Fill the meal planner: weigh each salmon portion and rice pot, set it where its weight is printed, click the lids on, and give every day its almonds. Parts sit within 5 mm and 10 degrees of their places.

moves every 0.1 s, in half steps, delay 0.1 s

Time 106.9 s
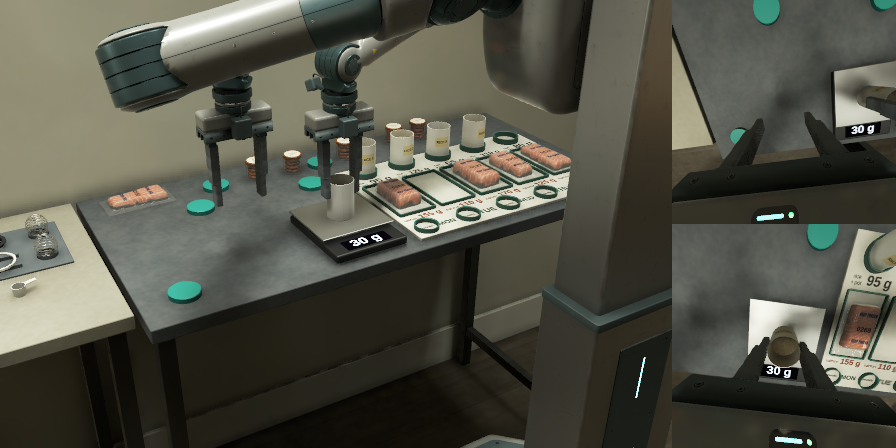C528 R502668604500600500588500548054e567576654 L455658578500600500588500548076e439570497

R502498499501500502493
R503490501
R504476500
R514458511
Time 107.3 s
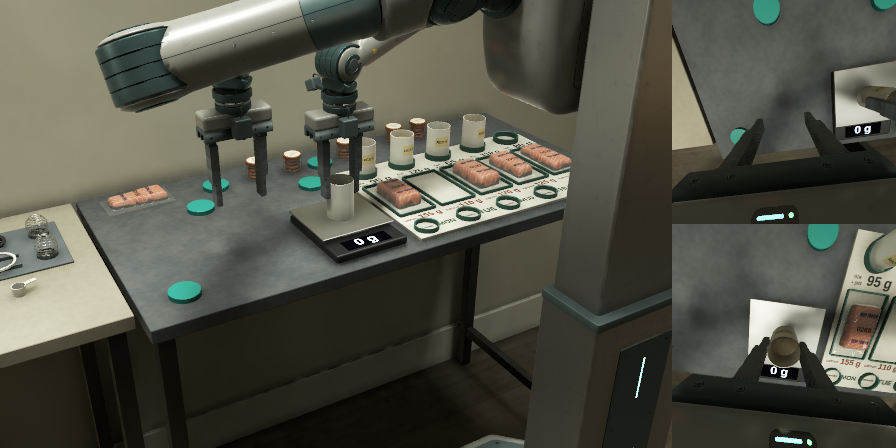C528 R501668604500600500588500548054e567575654 L455658578500600500588500548076e439570497

R533448529
R555442552
R573444572
R586446586
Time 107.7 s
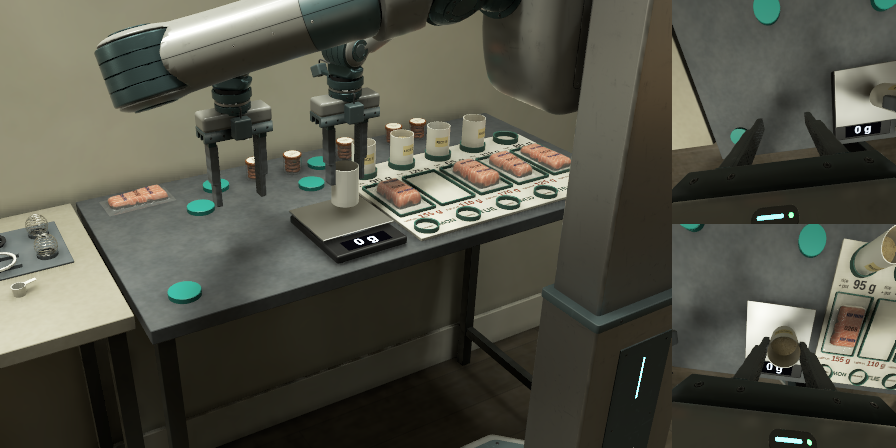C528 R507659610499600500588501548054e573569663 L455658578500600500588500548076e439570497

R593452591499500498500
R595456595
R597460594
R598464596
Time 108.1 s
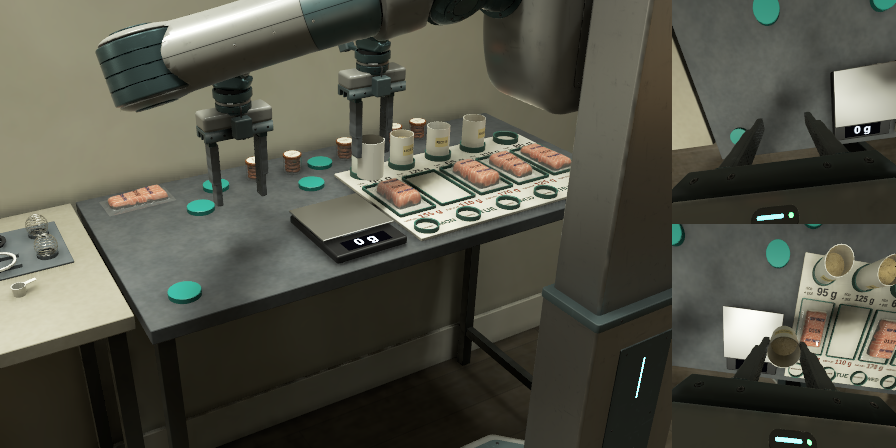C528 R521652625499600500588501548054e589562676 L455658578500600500588500548076e439570497

R598466596
R598468598
R598470598
R598474598
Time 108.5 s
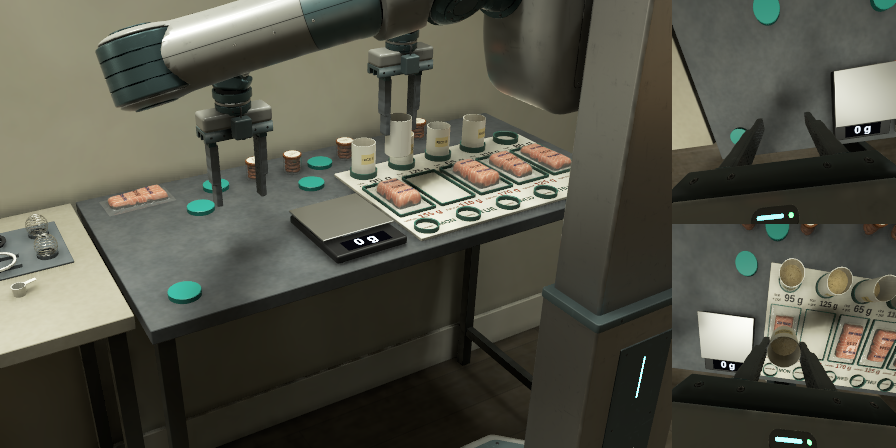C528 R536646641499600500588501548054e609557686 L455658578500600500588500548076e439570497

R598476598
R600478597
R601478599e624474520
R601480599e619472513
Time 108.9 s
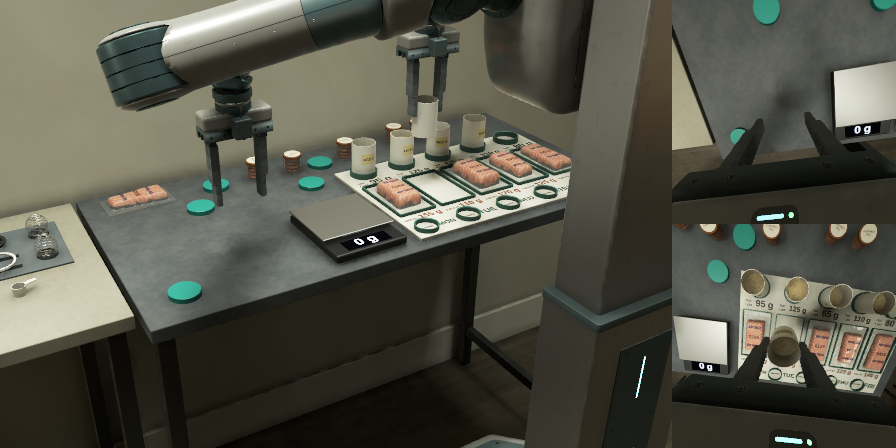C528 R552643658499600500588501548054e630553692 L455658578500600500588500548076e439570497

R599484599e618476507 Le498500505
R599488599e615482501
R599488599
R601494599
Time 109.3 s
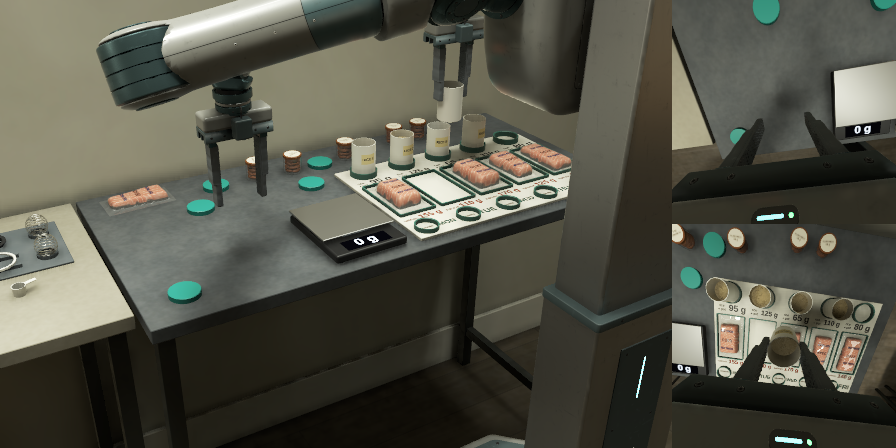C528 R566640672500600500588501548054e646550693 L455658578500600500588500548076e439570497

R601496599
R599502599
R599508599e585498483
R599516599
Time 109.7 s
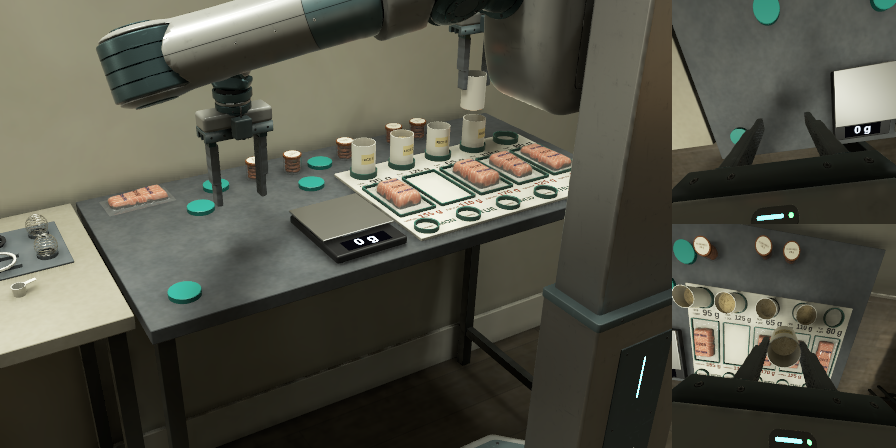C528 R583640691500600499588501548054e667549690 L455658578500600500588500548076e439570497

R598522598
R594536593
R589554587
R576574573
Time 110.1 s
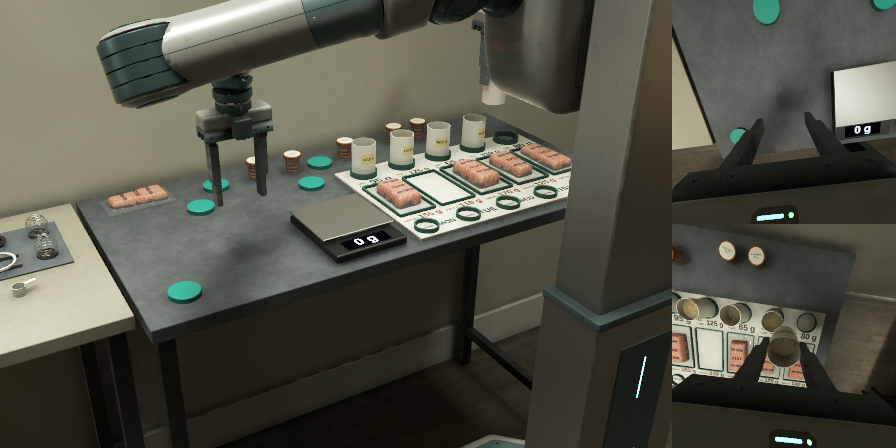C528 R599645707500600499588501548054e678551687 L455658578500600500588500548076e439569497

R556592553
R535594532e489544501
R516584515e482536504
R506558504
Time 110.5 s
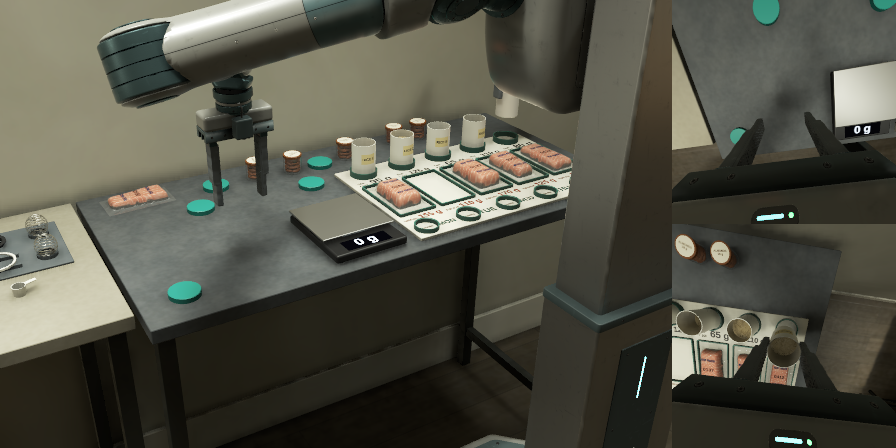C528 R607659716500600499588500548054e679558687 L455657579500600500588500548076e439569497

R502532499
hold
hold
hold
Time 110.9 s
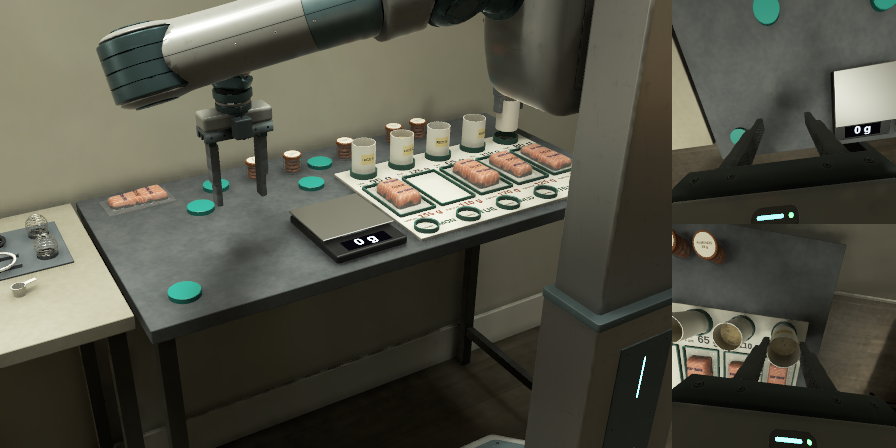C528 R608665717500600500588500548054e678560687 L455658578500600500588500548076e439570497

R502510499
R500522500
R500534500
R502536499
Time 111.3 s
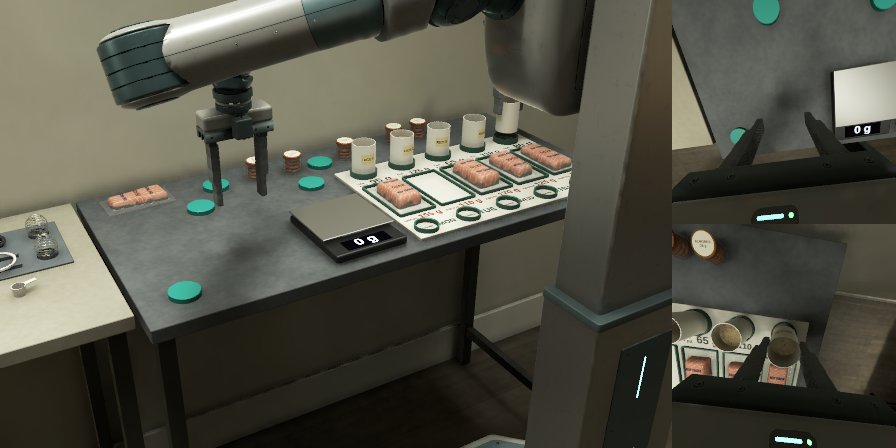C528 R608667717500600500588500548054e677561687 L455658578500600500588500548076e439570497

R501532497
R503524496
R501516497
R502508499500500500514
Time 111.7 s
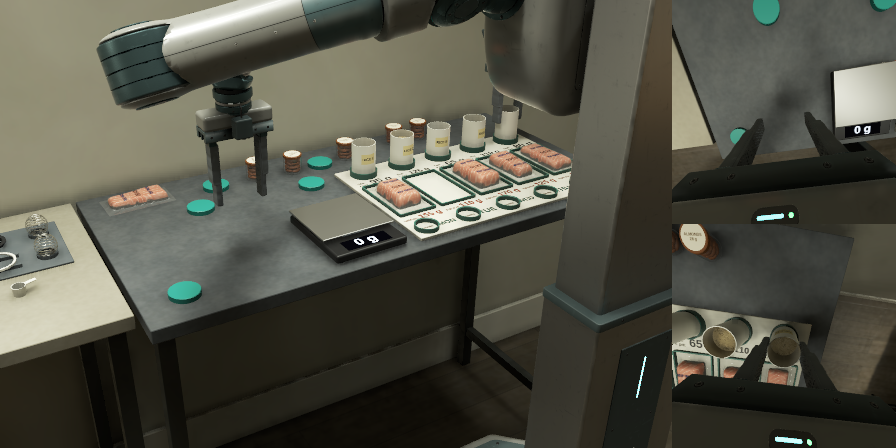C528 R608673717500600500588500548054e676564687 L455658578500600500588500548076e439570497

hold
hold
hold
hold
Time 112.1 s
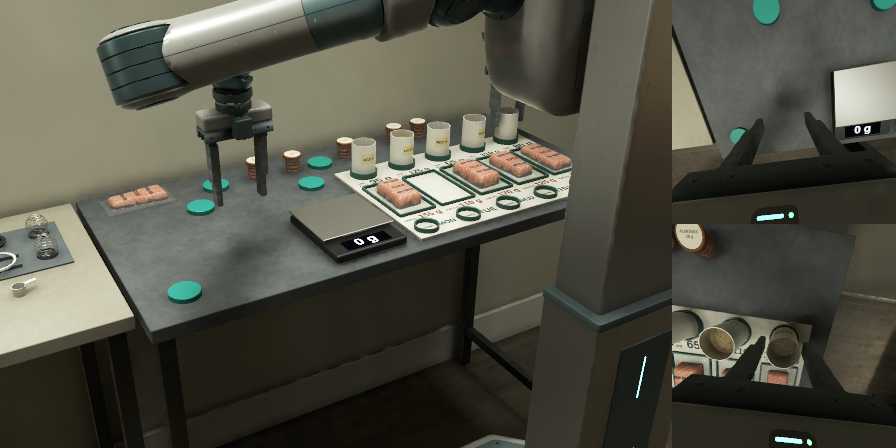C528 R607674717500600500588500548068e676564687 L455658578500600500588500548076e439570497

hold
R501494497
R501482497
R502464499500500500507
R502438499
R504418498
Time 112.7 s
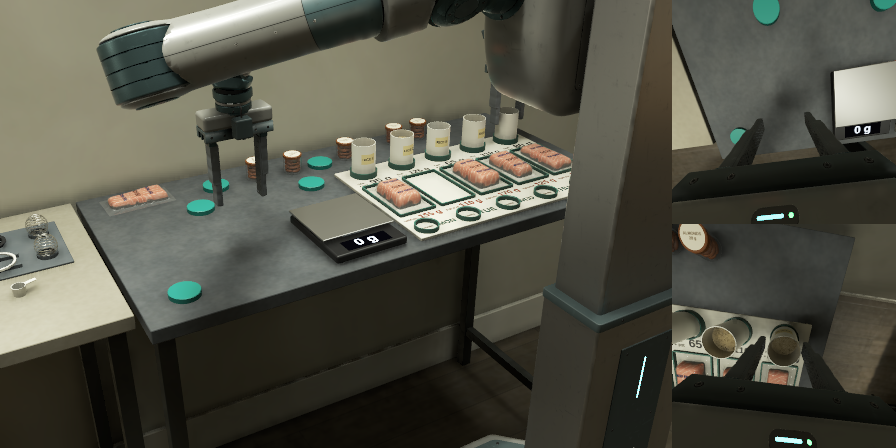C528 R607670717500600500588500548075e677562687 L455658578500600500588500548076e439570497

R504418498
R502432499
R501458497500500500500
hold
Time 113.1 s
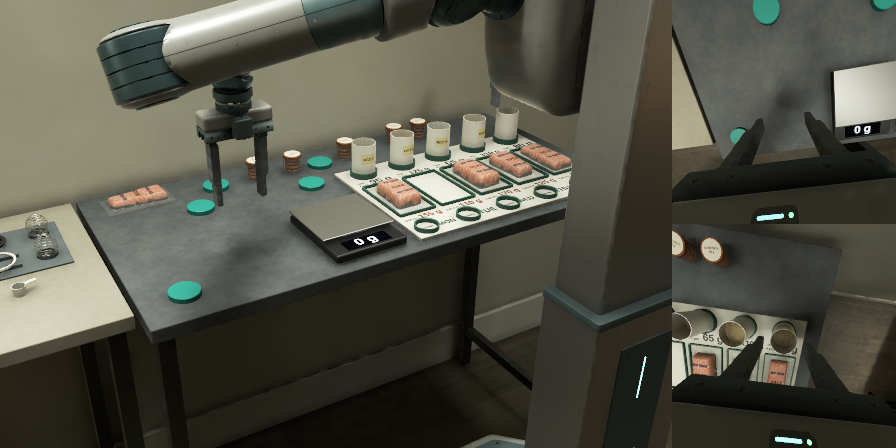C528 R608659717500600500588500548075e680557686 L455657578500600500588500548076e439570497

hold
hold
R502498499
hold
B501504498
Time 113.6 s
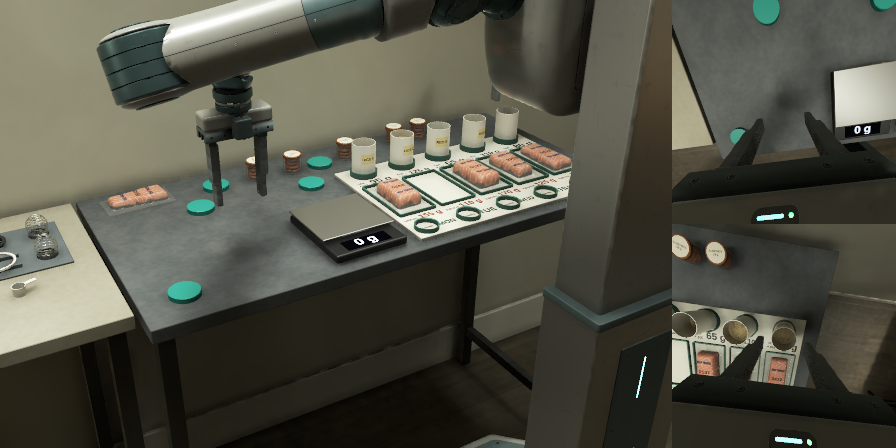C528 R608657717500600500588500548075e680556686 L455658578500600500588500548076e439570497

B503516493
B505531487
B507544482
B509551479
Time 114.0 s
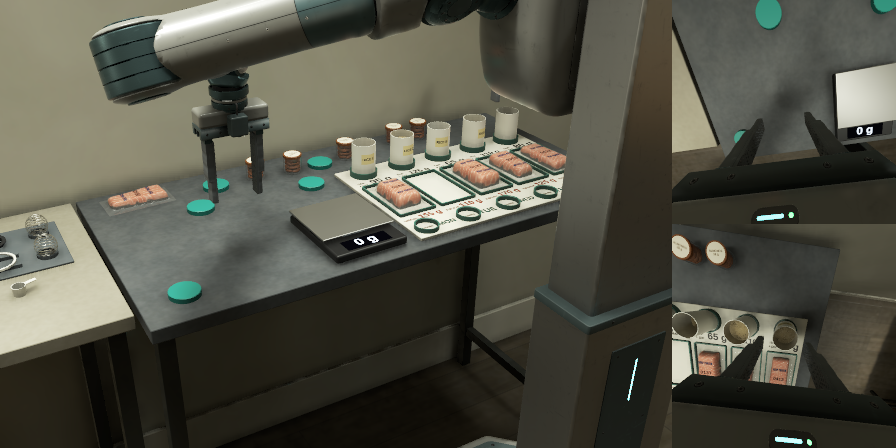C528 R607657715499600500589501546075e677556683 L451657580499600499589501546076e432570498

B509552479
B508544481
B505530487
B503514494
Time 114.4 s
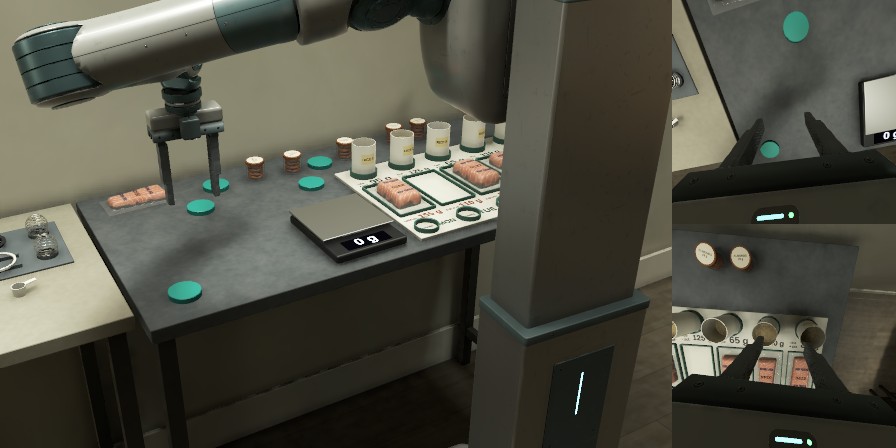C528 R593656706501600500592499540075e664556670 L429658581501600500592499540076e406570503

hold
hold
hold
hold
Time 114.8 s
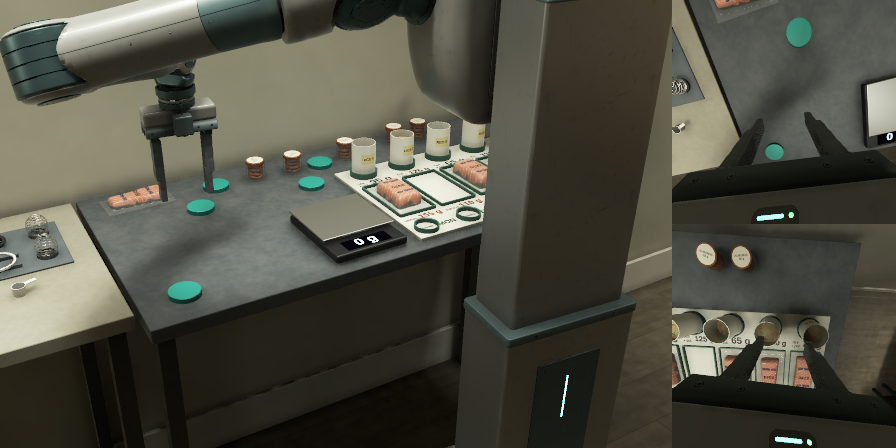C528 R595657707500600500592500539075e664556669 L430657583500600500592500539076e406570503

hold
hold
hold
hold
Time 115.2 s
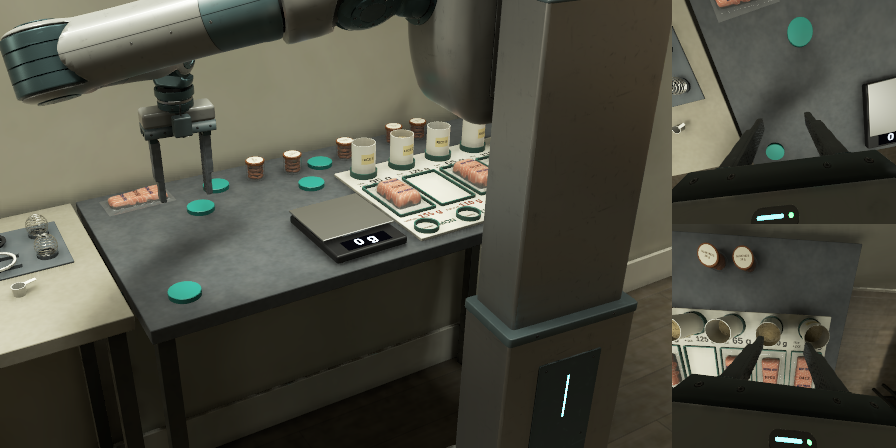C528 R593657706500600500592500540075e663556670 L429658582500600500592500540076e406570503

hold
hold
hold
hold
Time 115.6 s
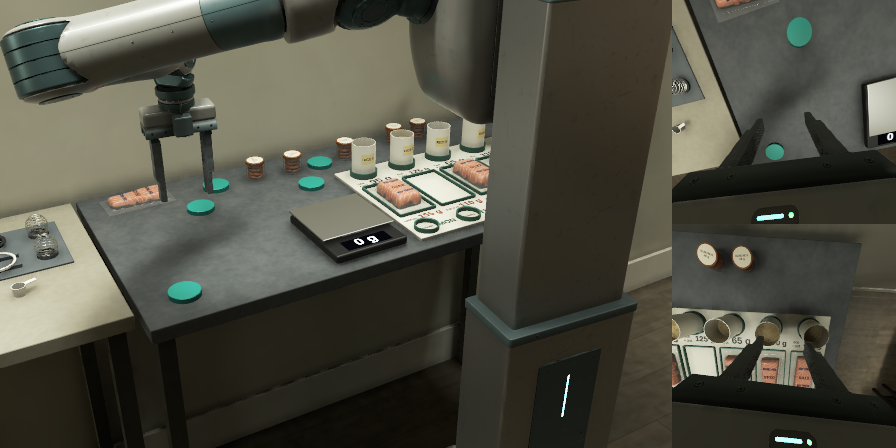C528 R594657706500600500592500540075e663556670 L429657582500600500592500540076e406570503

L492502511500494500500
L485504525502486499500
L474508543502476499500
L465510554502466499500
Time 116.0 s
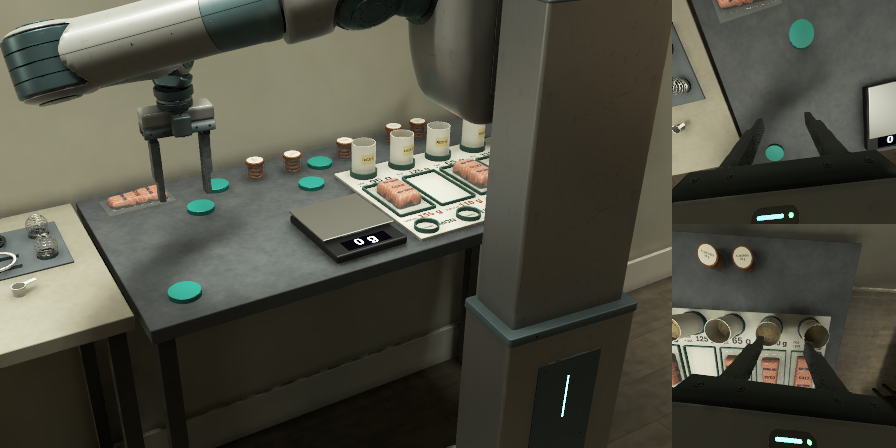C528 R593657706500600500592500540075e663556670 L427658585500600500590500543076e406572505

L463512557500460500500
L463512557500456500500
L465512554500454500500
L466510551503454501500
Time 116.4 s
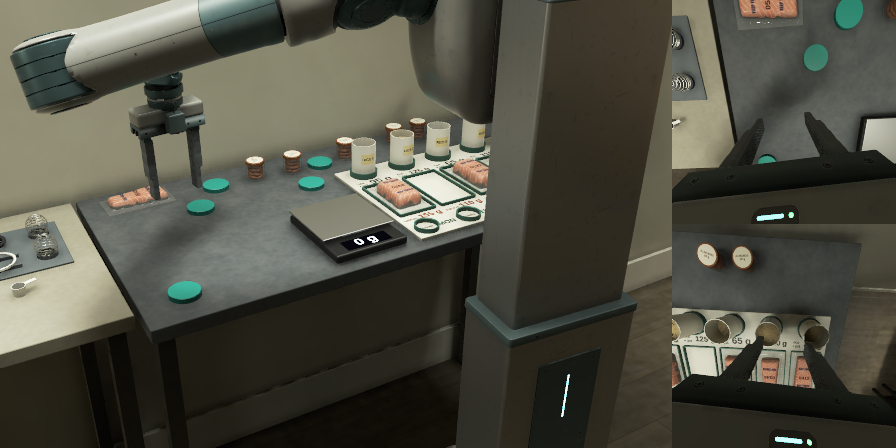C528 R593657707500600500592500540075e663556670 L421660594501600500578499563076e406578512

L469510547503454501500
L470510545503454501500
L471510542502454499500
L472510544502454499500
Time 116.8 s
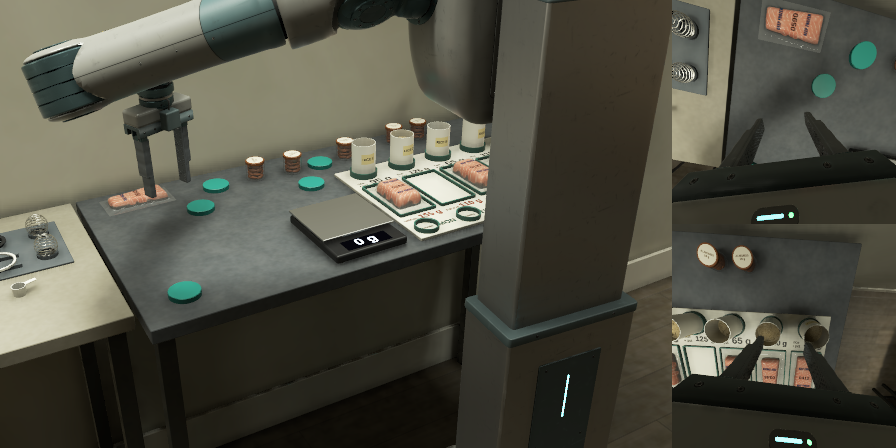C528 R593657706500600500592500540075e663556670 L415662602501600501559498581076e407582518

L472508544502454499500
L472508544503454501500
L473508541501454502500
L473508541501454502500
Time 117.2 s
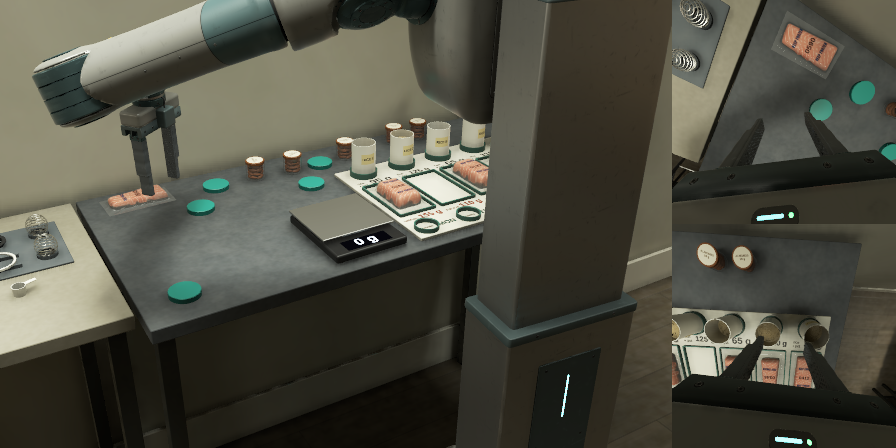C528 R593657706500600500592500540075e663556670 L410664609501600502536498593076e408586524

L473508541501454502500
L471508542503454501500
L472508544503454501500
L470508545503454501500e509514549
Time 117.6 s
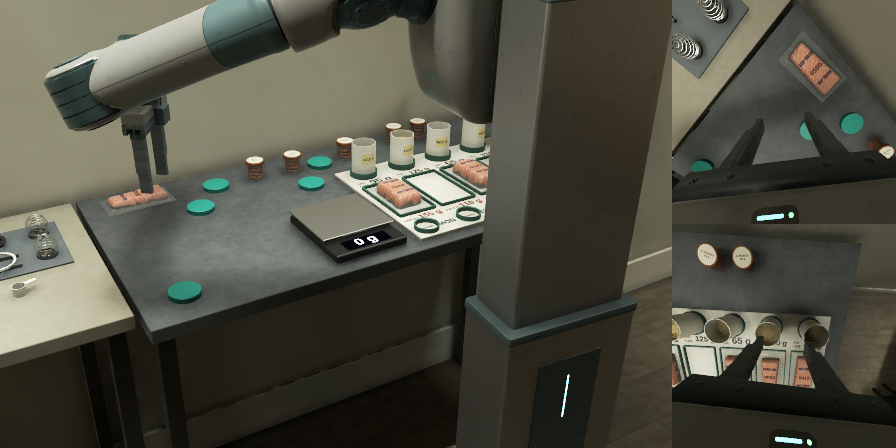C528 R593657706500600500592500540075e663556670 L406666616501600503510497599076e410589531

L471510547503454501500
L467510548503454501500
L466510551503454501500
L465510552501456502500
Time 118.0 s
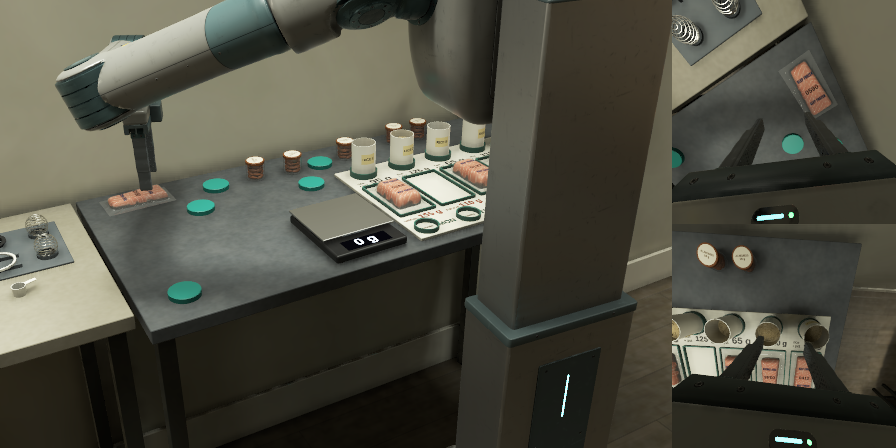C528 R593657706500600500592500540075e663556669 L401668623500600503487497599076e411591536

L461512558501456502500
L460512561501458502500
L463512557503466501500
L469508547503476501500
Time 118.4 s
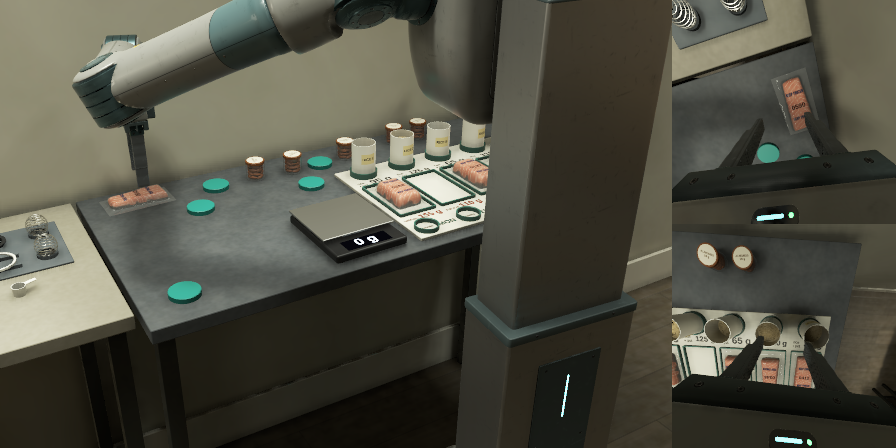C528 R593657706500600500592500540075e663556669 L394670633499600503462497593076e414594547

L479506530
L489500514501494502500
hold
hold
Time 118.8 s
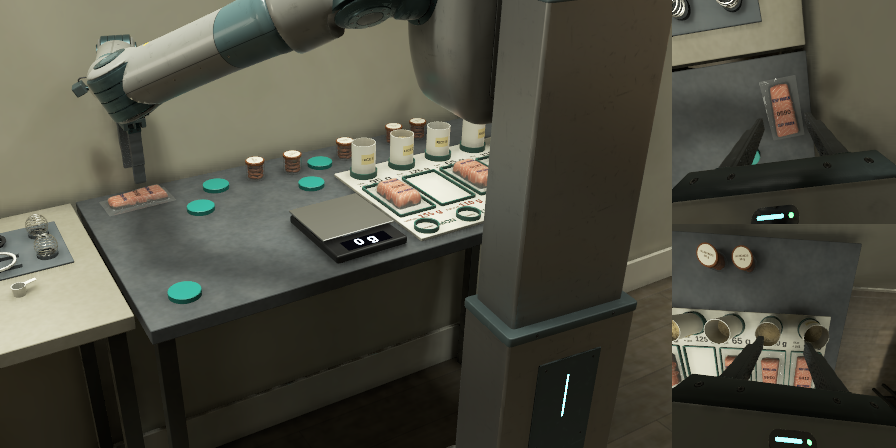C528 R593657707500600500592500540075e663556669 L390672639499600504452496588076e416595555

hold
L501514497500498500500
L501534497498496501500
L501560497498494501500
